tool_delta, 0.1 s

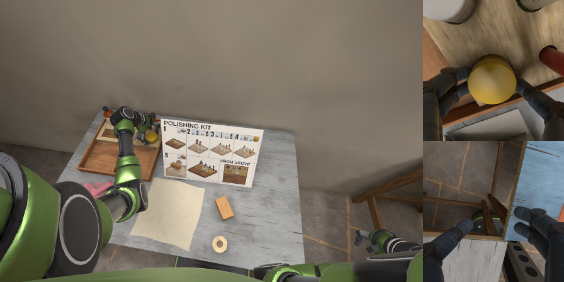R 501 726 11, 11 98 -15, 11 -16 -98, 53, tips 0 -36 146, 12 34 146, -12 34 146. L -310 834 542, 2 100 0, 63 -1 78, 51, tips 0 34 145, 12 -35 147, -12 -34 147. Base. Camera 887, 0 85 53, 100 0 0

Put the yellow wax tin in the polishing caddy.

R500500500500500500501t500500500i500500500m500500500 L500500502500500500486t500498499i500502500m500502499 B500500500
